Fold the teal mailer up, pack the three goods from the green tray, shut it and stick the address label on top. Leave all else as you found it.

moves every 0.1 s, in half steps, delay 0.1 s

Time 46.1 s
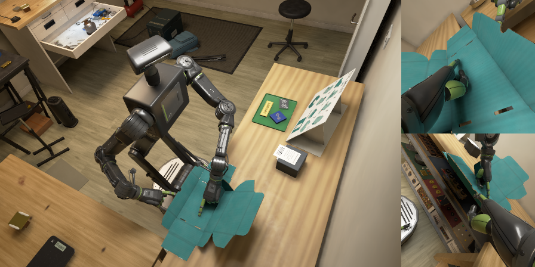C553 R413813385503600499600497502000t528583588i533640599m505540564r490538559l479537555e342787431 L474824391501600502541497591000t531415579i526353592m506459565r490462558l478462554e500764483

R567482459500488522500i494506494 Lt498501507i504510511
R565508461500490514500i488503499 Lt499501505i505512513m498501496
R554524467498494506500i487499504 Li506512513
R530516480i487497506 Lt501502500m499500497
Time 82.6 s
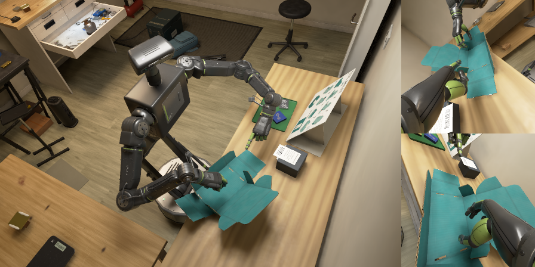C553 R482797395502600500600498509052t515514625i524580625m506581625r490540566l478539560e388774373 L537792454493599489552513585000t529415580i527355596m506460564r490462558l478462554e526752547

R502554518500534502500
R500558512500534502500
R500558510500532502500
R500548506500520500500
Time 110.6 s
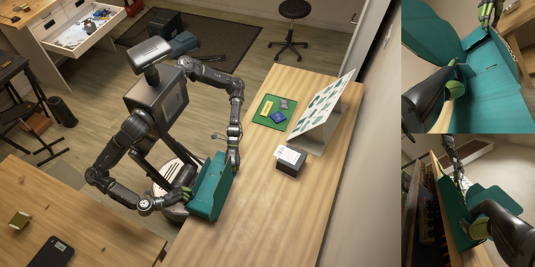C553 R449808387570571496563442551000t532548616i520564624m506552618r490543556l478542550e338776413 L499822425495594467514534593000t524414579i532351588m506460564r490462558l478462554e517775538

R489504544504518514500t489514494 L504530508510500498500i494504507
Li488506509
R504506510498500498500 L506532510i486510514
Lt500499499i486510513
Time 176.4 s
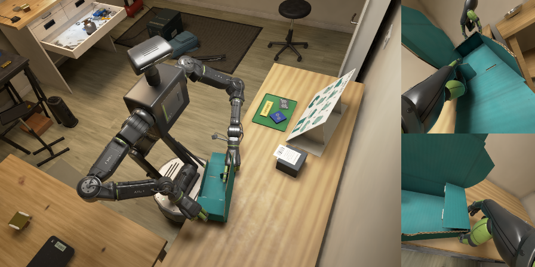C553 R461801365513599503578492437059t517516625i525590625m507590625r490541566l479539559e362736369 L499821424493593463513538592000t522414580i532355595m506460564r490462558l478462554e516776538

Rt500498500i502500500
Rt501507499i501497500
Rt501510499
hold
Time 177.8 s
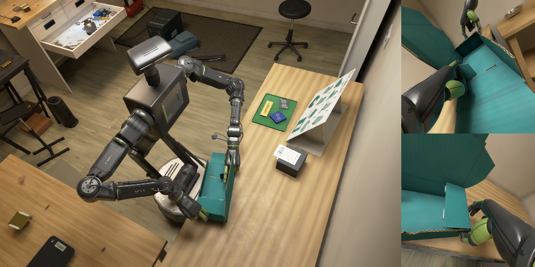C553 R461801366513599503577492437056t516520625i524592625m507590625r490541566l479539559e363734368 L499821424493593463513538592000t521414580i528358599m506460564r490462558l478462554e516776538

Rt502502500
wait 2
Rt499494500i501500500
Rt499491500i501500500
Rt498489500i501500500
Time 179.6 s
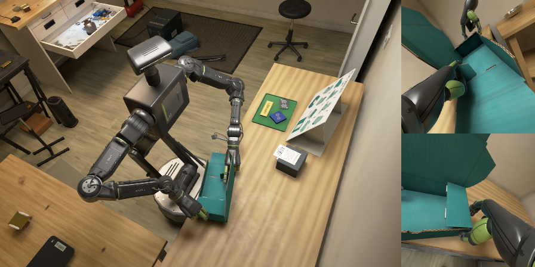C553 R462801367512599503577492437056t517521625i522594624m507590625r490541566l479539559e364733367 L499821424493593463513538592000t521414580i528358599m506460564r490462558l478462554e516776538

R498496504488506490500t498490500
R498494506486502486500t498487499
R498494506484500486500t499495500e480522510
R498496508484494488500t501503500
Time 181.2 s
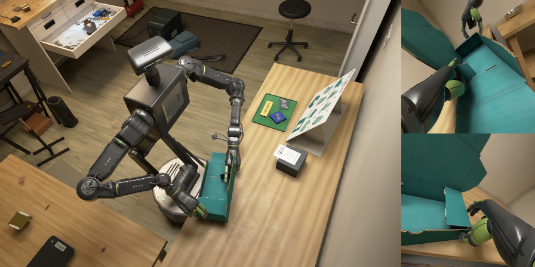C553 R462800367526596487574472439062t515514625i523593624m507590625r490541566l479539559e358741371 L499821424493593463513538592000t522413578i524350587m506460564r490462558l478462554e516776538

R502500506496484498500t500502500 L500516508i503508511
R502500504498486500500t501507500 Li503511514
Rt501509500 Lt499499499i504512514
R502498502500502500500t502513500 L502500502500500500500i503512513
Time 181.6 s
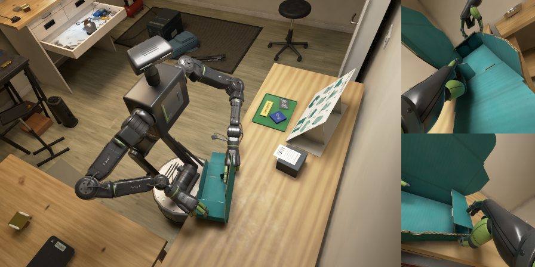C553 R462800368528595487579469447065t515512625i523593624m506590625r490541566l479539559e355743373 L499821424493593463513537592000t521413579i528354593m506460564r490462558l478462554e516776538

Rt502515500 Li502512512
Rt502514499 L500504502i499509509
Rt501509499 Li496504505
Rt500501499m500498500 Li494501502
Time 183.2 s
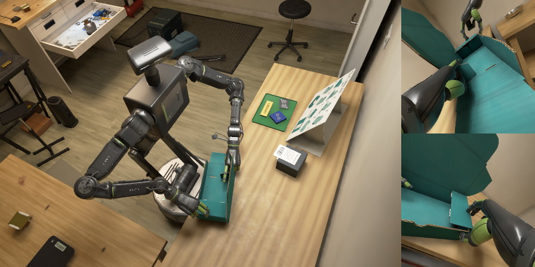C553 R463800367528596490583471453055t516522624i524592624m505591625r490541566l479539559e355743374 L499821424493592462513538591000t521412579i531360600m506460564r490462558l478462554e516776538

Rt500497501 Li488499500
Li489501501
Rt499492500 L504508504i496502503
R500506504502498504500t499489499 L504516506506500500500i503504505
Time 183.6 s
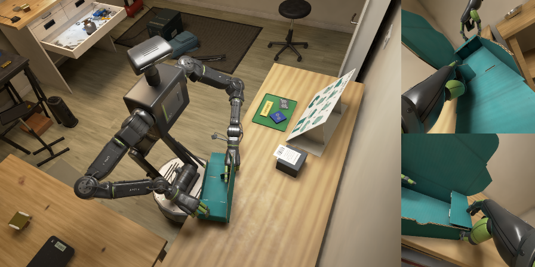C553 R463800368528596490584471453056t516521625i524592624m505592625r490541566l479539559e355743374 L498821424494592462514538591000t521412579i520354594m506460564r490462558l478462554e516776538

R500512508504496506500t499492499 L504524510508498500500
R500514506504496504500t500499500 L504524508508498500500
Rt501503500 Li508505506
Ri500498500 Li511508508
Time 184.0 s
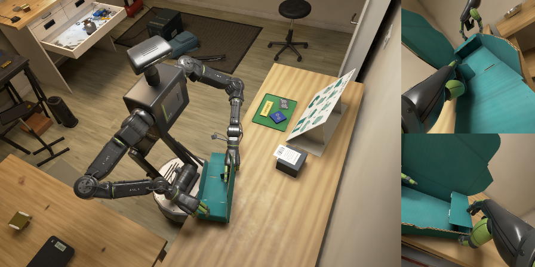C553 R462801368527596491585472455066t515513624i523594624m504593625r490541566l479539559e355743373 L499821424494593463514537592000t521412578i523353593m506460564r490462558l478462554e516776538

Rt501505501m502495501 Li511510510
R504500500500500500500t501508501 L502500500500500500500i508512512
Rt501509501 Li502508509
Rt501508500m501497500 Li495505507
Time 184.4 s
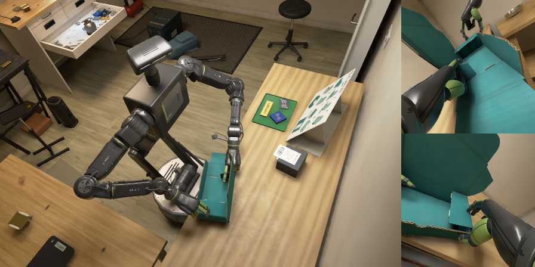C553 R462801368528596491584471454061t516516625i523593624m505592625r490541566l479539559e354743374 L499821424493592462513538592000t521412578i534359599m506460564r490462558l478462554e516776538

Rt500505499
Rt499500498 Li492496496
Li490495493
R500504504502498504500t498495500 L500516504506500498500i488495493
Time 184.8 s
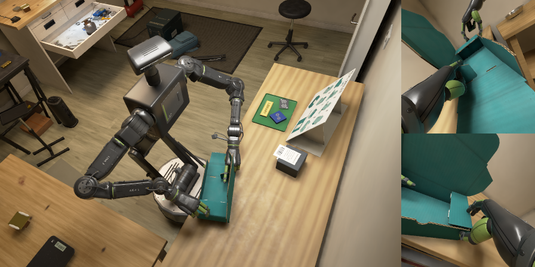C553 R463800368528596491584471454056t516521624i523592624m505591625r490541566l479539559e355743374 L499820424493592462513539591000t521413579i528355596m506460564r490462558l478462554e516776538

R500510506502498506500t498491501 L500524508508502498500i491496493
R500514506502498506500t499494501 L502528510508500498500i497496493
Rt500499500 Li506499498
Rt501502500 L506520506508500500500t499499499i512503504
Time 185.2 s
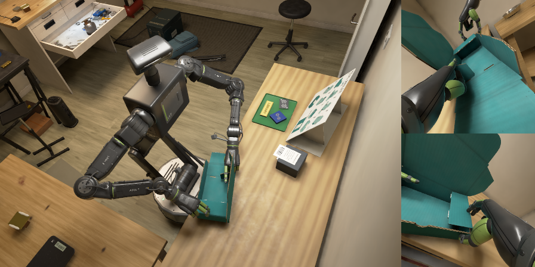C553 R463801368527596491585472455064t515514625i523593624m504593625r490541566l479539559e355742373 L498822424494593463514537592000t521412578i519348584m506460564r490462558l478462554e516776538

R500512502t501503500i500497501m501495501 Li512507512
Rt501504500 L502520504i511511515
Rt501506499 Li509511515
R502500500500500500500t501507499 L502500500500500500500i505512514
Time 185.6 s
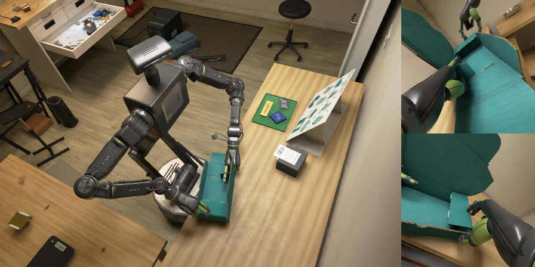C553 R463801368527596491585472455063t515515625i523593624m504593625r490541566l479539559e355743374 L499822424494593464514537592000t520412578i531350588m506460564r490462558l478462554e516776538

Rt501506499 Li498511514
Rm501497500 Li490511513
Rt501501500i500500499 Li487511511
Li487508508
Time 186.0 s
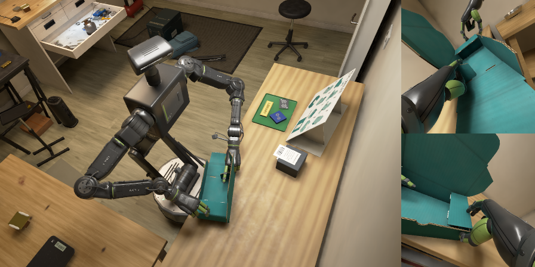C553 R463800368528595491585471455057t516520624i524592625m505591626r490541566l479539559e354743374 L499821424493592462514538591000t520413579i529358599m506460564r490462558l478462554e516776538

Rt500496501
R502506502502500504500t499494501 L504520506506500498500
R500512504504500508500t500496500 L506530510510498498500
Rt500499500 L506532510
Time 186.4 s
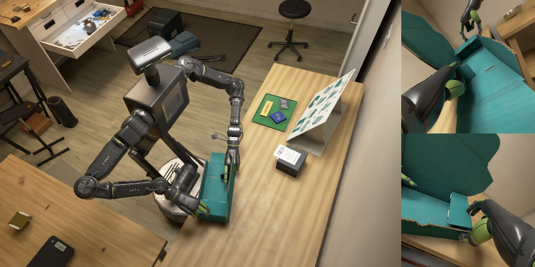C553 R463801368527596491585472455062t516515625i524592623m504592625r490541566l479539559e356742373 L498821424494593463515538591000t520412578i521359600m506460564r490462558l478462554e516776538

R500512502t500502500 Li507498497
Ri500497501m501495500 Li513497496
Ri500496501 Li513498497
Rt501502499 Li511504505
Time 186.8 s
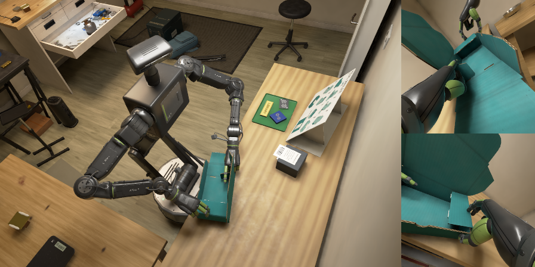C553 R462801368527596491585472455063t515515625i524594623m504593625r490541566l479539559e355742373 L499822424494593463514537592000t520412578i527353592m506460564r490462558l478462554e516776538

Rt501504499i500497500m501496500 Li505505507
R502500500500500500500t501505499 L502500500500500500500i498506509
Li489510514
Rm501498500 Li486510513
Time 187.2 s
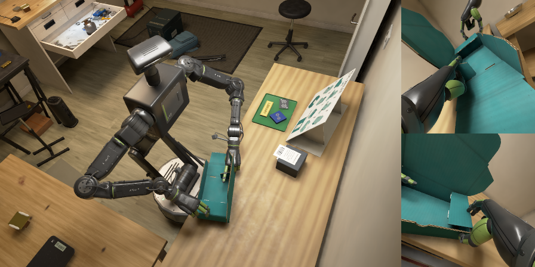C553 R462801368528596491585471455061t516517624i524593623m504592625r490541566l479539559e355743374 L499821424493592462513538591000t520412578i535351589m506460564r490462558l478462554e516776538

Rt500502500i500499500 Li487507509
Li488502502
R502502502 L506520506i492498496
R502506502502500504500t499497501 L506530508510498500500i498496494
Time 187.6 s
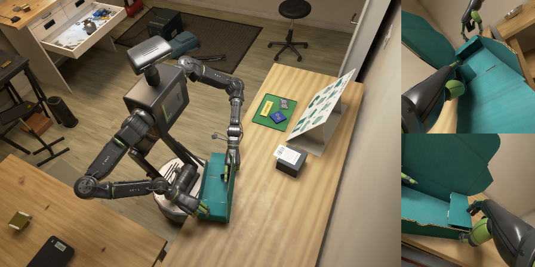C553 R463801368527596491585472455059t516518624i524592623m505591625r490541566l479539559e355743374 L499821424494592462514539591000t520412578i520354594m506460564r490462558l478462554e516776538

R502510504502500506500t499495501 L506536512512498500500i507496494
Li513497495
R502510502t499500500 L506528508i512502503
Rt500502500i500497501 Li511509513
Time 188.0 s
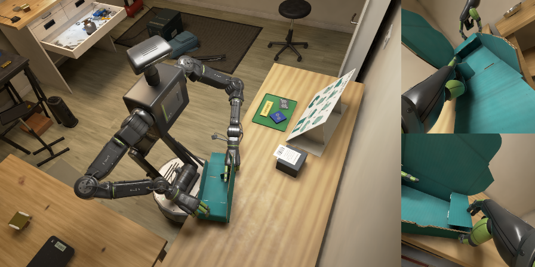C553 R462801368526596491585473455064t515514625i524593623m504592625r490541566l479539559e356742373 L499822425494593463514537592000t520412578i526346581m506460564r490462558l478462554e516776538

hold
Rt501504499 Li502510515
Rt501506498 Li494510514
R502500500500500500500t502507498 L502500500500500500500i488510514
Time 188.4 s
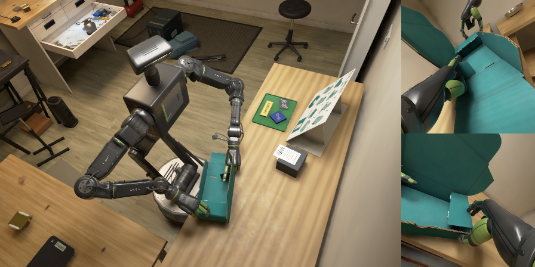C553 R463801368527596491585472455063t515515625i524593623m504592625r490541566l479539559e356743373 L499822424493593463513537592000t520412578i535349585m506460564r490462558l478462554e516776538

Rt501506498 Li487510512
Rt501503500 Li487508509
Rt500500501m501499500
R502500502 Li497505506
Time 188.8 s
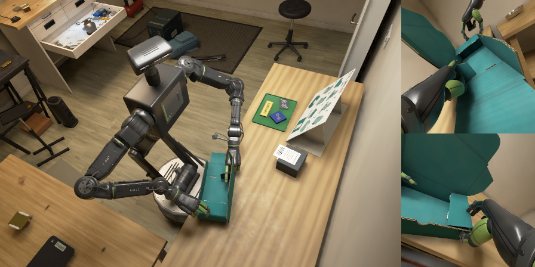C553 R463801368528596491584471455057t516520623i524592623m504591626r490541566l479539559e355743374 L499821424493592462513539591000t520412578i522357597m506460564r490462558l478462554e516777539

R502502502502500504500t499496501 L506514506506500498500i504505507
R502508504502498506500t499496501 L506522506510500498500i511505507
R502510502502498504500 L504526508i512505506
Rt500499500 L504528508510498500500i511508509
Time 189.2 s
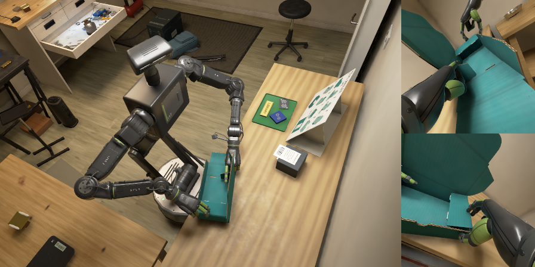C553 R463801368526596491585473455060t516517625i524593623m504591626r490541566l479539559e356742373 L499821424494593463514538591000t520412579i525355595m506460564r490462558l478462554e516776538

Rt500501500 Li509509509
Li505507507
R504500500500500500500 L502500500500500500500
Rt501502499
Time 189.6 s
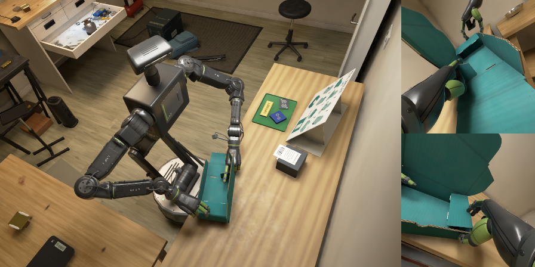C553 R463801368527596491585472455062t515516625i524593623m504591625r490541566l479539559e356743373 L500821424493593463512537592000t521412577i534356595m506460564r490462558l478462554e516776538

Rt501503499 Li488500501
R500500502t501504499 Li488497498
Rt501504499 Li488497497
Rt501504500 Li489500499
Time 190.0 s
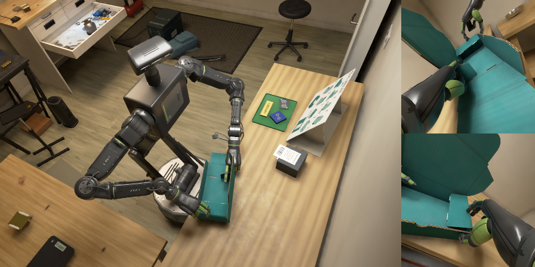C553 R463801368527596491585472455060t516517624i524592623m505591626r490541566l479539559e355743373 L499821424493592462513538592000t520412578i526355595m506460564r490462558l478462554e516776538

R500502502 L502508504i492503502
R498506504502500504500t500501501 L500518506506500498500i498504505
R496510506504498506500t500499501 L498522506508500498500
Rt499497501m501498500 Li512504505
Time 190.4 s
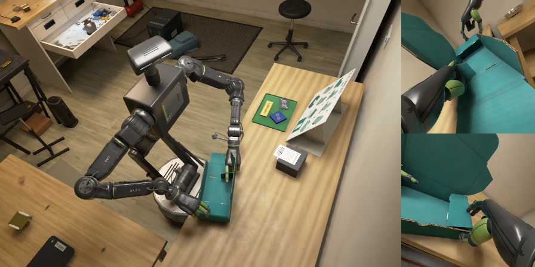C553 R463801368527596491585472455059t516519625i524593623m505592625r490541566l479539559e356743373 L499821424494593463514537592000t520412578i519354593m506460564r490462558l478462554e516776538

R498508502502500504500i499496500m501496500 L502518506506500500500t499499499i511508509
Rt500499500 Li511512513
Li510510511
Rt500501499 Li507508509
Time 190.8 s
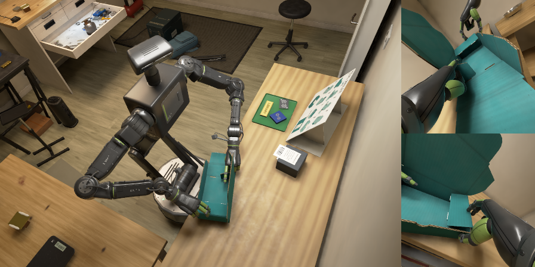C553 R463801368526596492585473455063t515516625i524594623m504593625r490541566l479539559e355743373 L499821424494593463513537592000t520412578i530356596m506460564r490462558l478462554e516776538

Rt500502499 Li502508509
R500500500500500500500t501503498 L500500500500500500500
hold
hold
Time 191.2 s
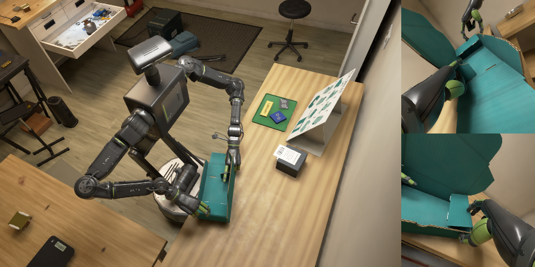C553 R463801368527596491585472456062t516516624i524593623m505592625r490541566l479539559e355743374 L499821424493592462513538591000t520412579i533358598m506460564r490462558l478462554e516776538

R500500502t500502501 L500504502i489496494
Rt500502502i500498501m500498500 Li488495493
Li488495493
L500502502i492497495
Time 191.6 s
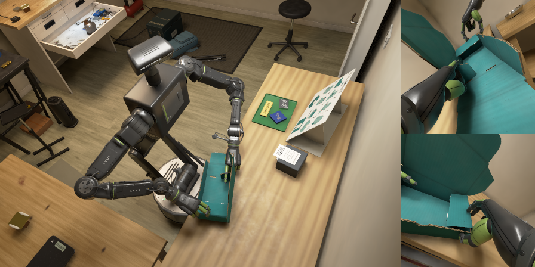C553 R463801368527596491585472456060t516517625i524592623m505591625r490541566l479539559e355743374 L499821424493592463513538592000t520411578i522354593m506460564r490462558l478462554e516776538

R498504504502500502500t500499499 L500510504504500498500i499501501
R496508504502502504500 L498520506506500498500i508505508
R496508504t499498498 L498518506i512505508
R500498502500500500500t500499499i500496500 L500498502500500500500i512506508
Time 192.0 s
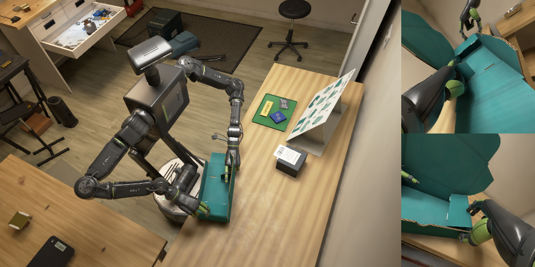C553 R463801368526596491585473455062t516516625i525594623m505592625r490541566l479539559e355743373 L499822424494593463514537592000t520411578i524351589m506460564r490462558l478462554e515777538

R502498500t500500501m500496500 L500502502i511512514
Rt500501501i499497500m500497500 Li509510511
Rt500503501i499500500m501499500 Li503505506
Rt501505501 Li496500501
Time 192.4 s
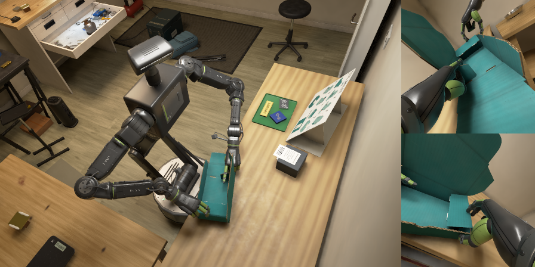C553 R463801368527596492585472455061t515515625i525591623m504591625r490541566l479539559e355743374 L499820424493592462513539591000t520412579i534356596m506460564r490462558l478462554e516777538

Rt501506501 Li489496496
Li488495493
R500504502500500502500t500503499 L500518506506500498500i488496493
R498508504t500500498 L502528508508500498500i492497493
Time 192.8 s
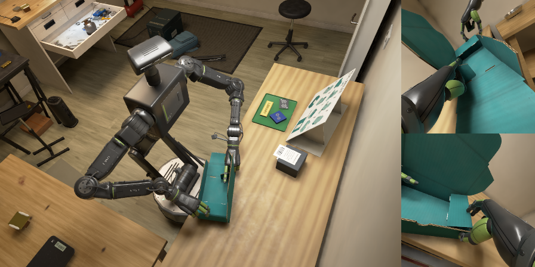C553 R463801368527596492585472455058t516519626i525592623m504591625r490541566l479539559e355743374 L498821424494593463514538592000t520411578i523350589m506460564r490462558l478462554e515777538

R498508504502500504500t499498497 L504526508508500498500i498500499
Rt499496498i500497501m500496500 L506524508i507504507
Rt500497500 Li511509514
Rt500499501 Li511510515
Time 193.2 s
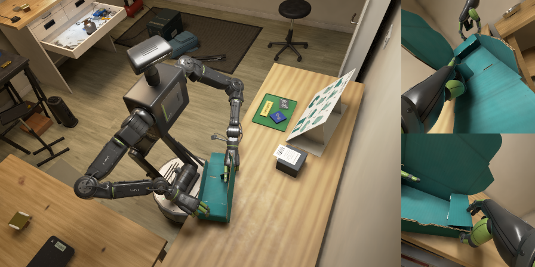C553 R462801368526596492585473455062t515517623i525594623m504593625r490541566l479539559e355743373 L498822424494593463514537592000t520411578i523347582m506460564r490462558l478462554e515777538

Li511511515
Rm501496500 Li509512514
R502500500500500500500t500500501 L502500500500500500500i505511514
Ri499498500 Li498511514
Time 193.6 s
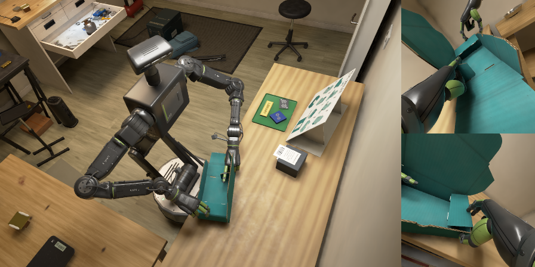C553 R462801368527596492585473455062t515516624i525593624m504593625r490541566l479539559e355743374 L499822424494592463513538592000t520411578i533352590m506460564r490462558l478462554e515777538

Rt500501501i499499500 Li490511512
Rt501503501m501499500 Li487505506
Rt501504500 Li488502502
Rt501505500m501498500
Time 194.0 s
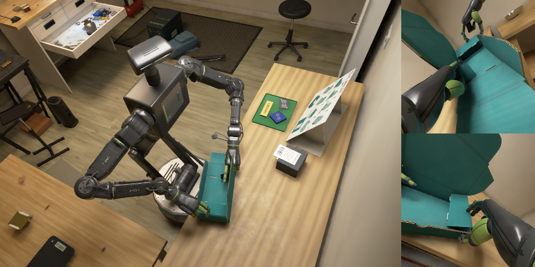C553 R463801368527596491585472455061t516516626i525592624m504591625r490541566l479539559e355743374 L499821424493592461514539591000t520412578i526359600m506460564r490462558l478462554e515777538

Rt501505499 L502510504
R500504502502500504500t500503498 L504518506508500500500i508499498
R500508502t500501498 L506526508512500500500i513499498
Rt500498498 L506526508i512501500
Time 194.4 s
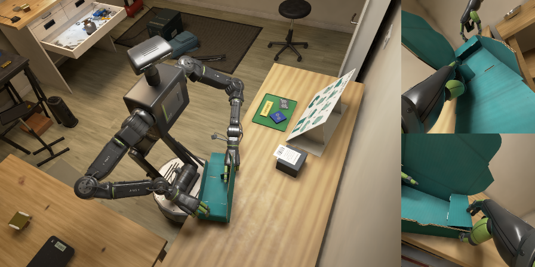C553 R462801368526596492585473455058t516519625i525593623m504592625r490541566l479539559e355743373 L498821424494592462514538591000t520411577i523355595m506460564r490462558l478462554e516777538

R500508502t499496499 Li508506507
Rt499496501 Li501510512
R500508502t500499501 Li494508511
Rt500501501 Li487508511
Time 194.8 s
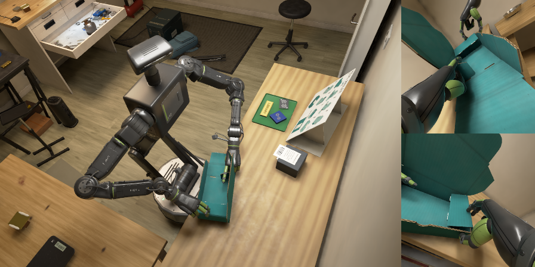C553 R463801368527596491585472455063t515515624i525593623m504592625r490541566l479539559e355743374 L499822424493593463514537592000t520411578i534354592m506460564r490462558l478462554e516776538

R502500500500500500500 L502500500500500500500i487507509
Rt500501501 Li487508509
Rt500502501 Li491509509
Rt501503501 Li498507508
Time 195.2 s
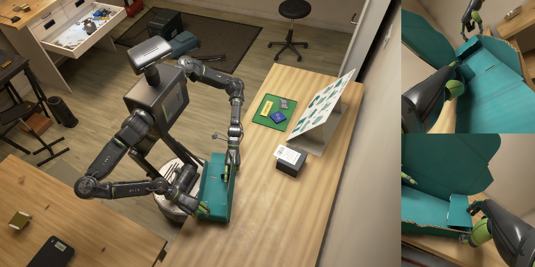C553 R463801368528596491585471455062t515515625i525593623m504591625r490541566l479539559e355744374 L499821424493592462514539591000t520411578i520357598m506460564r490462558l478462554e516776538

Rt501504501 Li505505506
Rt501504500
L506514506i510496494
R502504502502500504500t500502498 L506524508508498500500i511496494
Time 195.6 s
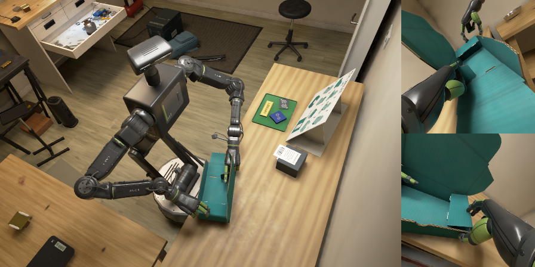C553 R463801368527596491585472455059t516518626i525593624m504592625r490541566l479539559e355744374 L499820423493592462514539591000t520412579i524357598m506460564r490462558l478462554e516776538

R502508504t500500498 L506532512512496500500i512497494
R502508504502500504500t500498498 L504530510i507497494
Rt500497499 Li500499498
R502508502t500498500 Li492500502
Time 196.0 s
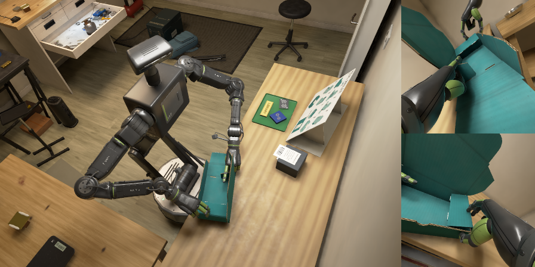C553 R463801368526596491585472455060t516517624i524593623m504592625r490541566l479539559e356743373 L499822424493593464512537592000t520411577i535348584m506460564r490462558l478462554e516777538

Rt500500501 Li487506510
Li486509514
Rt500501501 Li487510513
Li492511513
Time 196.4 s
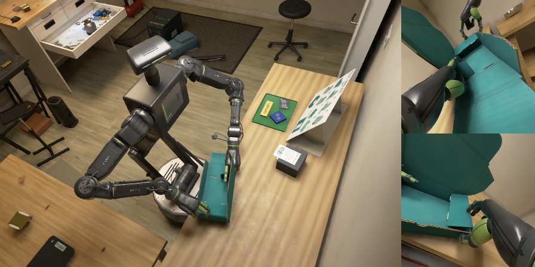C553 R463801368527596491585472455062t516516624i524593623m504592625r490541566l479539559e356743373 L499822424493593464513537592000t520411578i525349585m506460564r490462558l478462554e515777538

R502508502 Li499511513
R504500500500500500500 L504500500500500500500i508509511
Li512505507
Ri499499500m501498500 Li512505507
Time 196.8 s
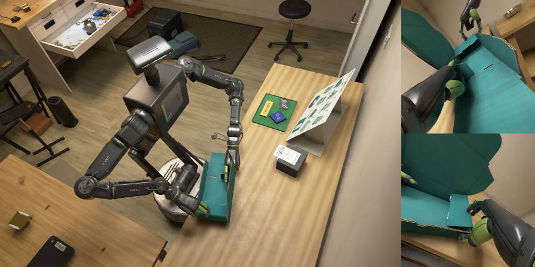C553 R463801368527596491585472455061t516516625i525592624m504591625r490541566l479539559e355744374 L499821424494592462514538591000t520411578i525358597m506460564r490462558l478462554e515777539

Rm501500500 Li511506506
Rt500502500 Li505505506
Rt500503500 L500512504i498506508
R500506504502498504500t500504500 L498522506508500498500i490505506
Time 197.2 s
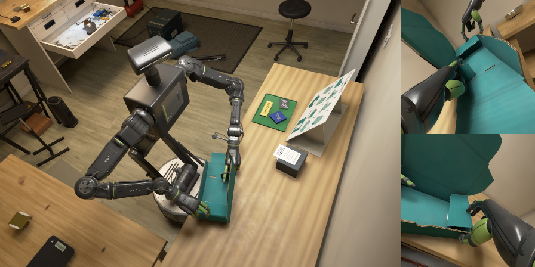C553 R463801368527596491585472455061t516516625i524592623m504591625r490541566l479539559e355743374 L499821424493592462513539591000t520412578i535356596m506460564r490462558l478462554e516777539

R498508504504498506500 L498528508510500498500i487505506
L500528508510500498500i487505505
Rt500501500i499497501m502497500 Li489507506
R502508502t500499500i499496501 Li495508508
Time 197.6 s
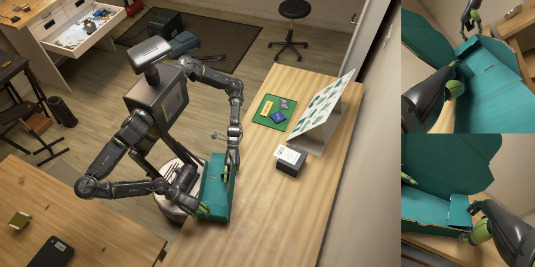C553 R462801368526596492585473455061t516519625i524595623m504593625r490541566l479539559e355743373 L498821424493593463513537592000t520411577i521355595m506460564r490462558l478462554e515777538

Li502509510
Rt500498500 Li510507508
Rt501503500 Li512505507
Li512506506
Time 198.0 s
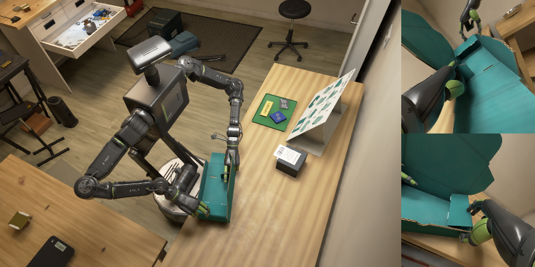C553 R462801368526596492585473455061t516517625i524594623m504593625r490541566l479539559e355743373 L498822424493593463513537592000t520411578i525357596m506460564r490462558l478462554e515777538

Li510506506
Rt501505499 Li505508509
Li498504506
Li490505507
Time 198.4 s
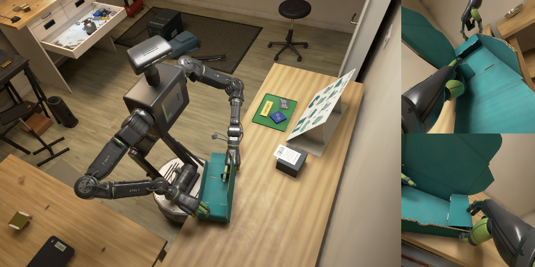C553 R462801368526596492585473455059t516520625i524594623m504593625r490541566l479539559e355743373 L499822424493593463512538592000t520411577i534355594m506460564r490462558l478462554e515777538

Rt501502499i499497500 Li487509511
Rm502498500 Li487511513
Rt500501500i499498501
hold
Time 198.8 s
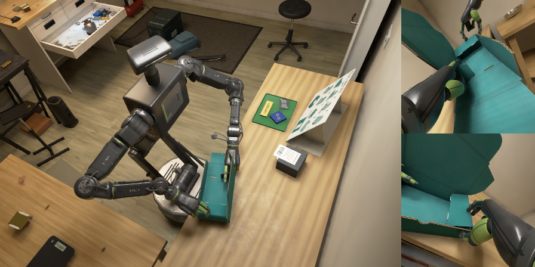C553 R462801368526596492585473455057t517522624i525594623m504593625r490541566l479539559e355743373 L498821424493593463513538592000t520411578i522354593m506460564r490462558l478462554e515777538

Li508502503
Rt500501500 Li513501500
Li513500499
Rt500502500 L504526506i512502501
